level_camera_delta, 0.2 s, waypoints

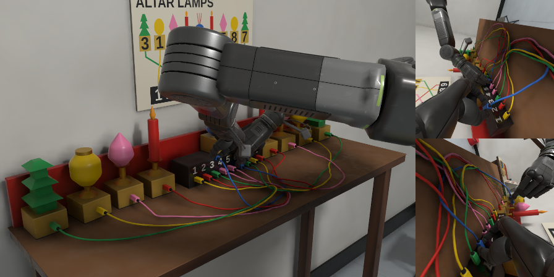R 93 435 1153, -41 85 33, -62 0 -78, 0, tips 16 36 124, 16 58 126, 7 45 62, -10 43 56, -22 42 51. L 22 358 1007, -43 77 47, -74 0 -68, 0, tips 10 -37 124, 16 -58 126, 7 -45 62, -10 -43 56, -22 -42 51. Base. Camera 469, 0 30 95, 100 1 0

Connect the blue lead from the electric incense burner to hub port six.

R500496500500500500501t500500500i500500499m500500501r500500500l500500500 L500500500t504487496i502513496m500500501r499500500l501501501 B500500500
